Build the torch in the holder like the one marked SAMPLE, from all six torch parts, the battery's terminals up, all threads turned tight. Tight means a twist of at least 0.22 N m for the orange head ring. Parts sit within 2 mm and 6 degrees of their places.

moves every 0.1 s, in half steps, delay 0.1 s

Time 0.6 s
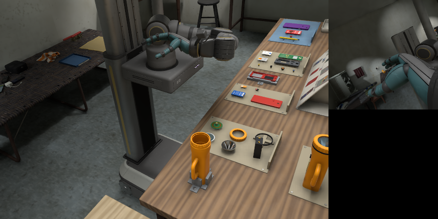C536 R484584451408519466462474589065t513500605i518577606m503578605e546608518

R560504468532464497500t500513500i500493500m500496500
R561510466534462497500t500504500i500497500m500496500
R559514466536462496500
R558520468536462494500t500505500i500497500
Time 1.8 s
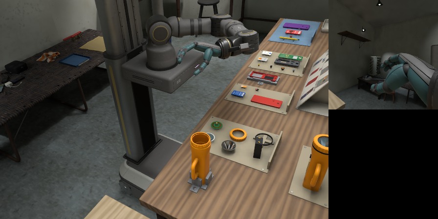C536 R511597436441552439422443527050t513508605i518571605m503570605e548599537

R546548470534462497500
R546550470534462497500
R546550470534462497500
R548550470536462494500
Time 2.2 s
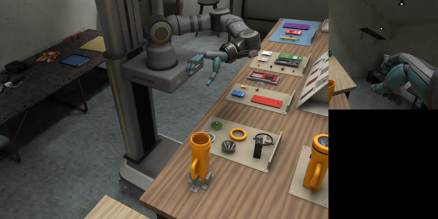C536 R519605431454565439418442500050t513508605i518571605m503571605e548595539

R550550470536462494500
R548550470536462494500
R547550468534462495500
R547550468534462495500
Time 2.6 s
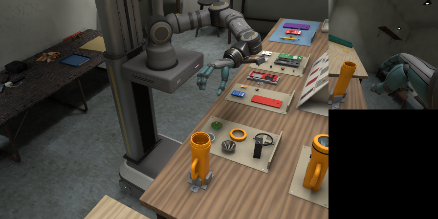C536 R527613427468577445420447472050t513508605i518571605m503571605e547588539

R547550468534462495500
R547550468536462494500
R547550468536462496500
R547550466536462496500
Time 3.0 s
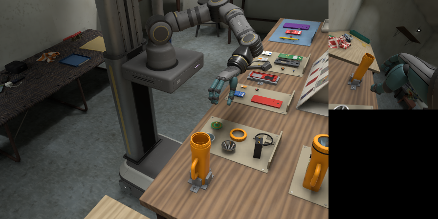C536 R535622422481587455427457447050t513508605i518571605m503571605e546581534

R547550466534462495500
R547550466534462495500
R549550466534462495500
R549550468536462494500
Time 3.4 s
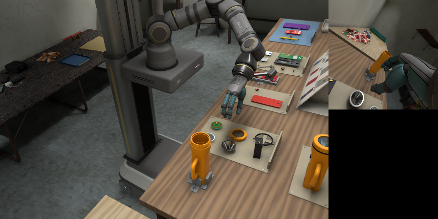C536 R543630417490595470439470426050t513508605i518571605m503571605e544575525

R549550466536462494500
R547550468536462494500
R547548468534462495500
R542542471528468496500
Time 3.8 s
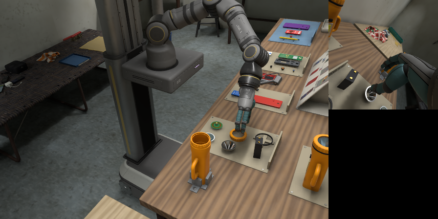C536 R551639413497599488456488411050t513508605i518571605m503571605e539572513

R533532476521474494500
R522520484513484496500
hold
R504504497
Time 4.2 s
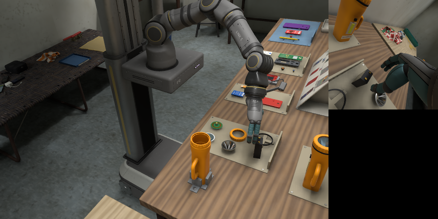C536 R556644410500600499468499405050t513508605i518571605m503571605e536572505

hold
hold
hold
R514502502
R527506502
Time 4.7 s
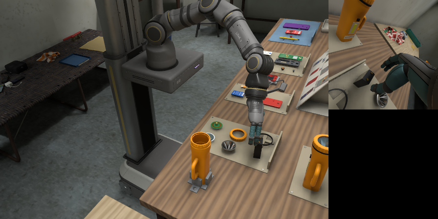C536 R557644410500600500469500405050t513508605i518571605m503571605e536572505

R531518503
R522530500
R510534500
R504530499
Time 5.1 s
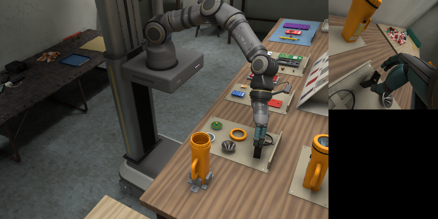C536 R561648410500600500469500405050t513508605i518571605m503571605e538576504

R500520500
hold
hold
Rt500503500i500498500m500497500
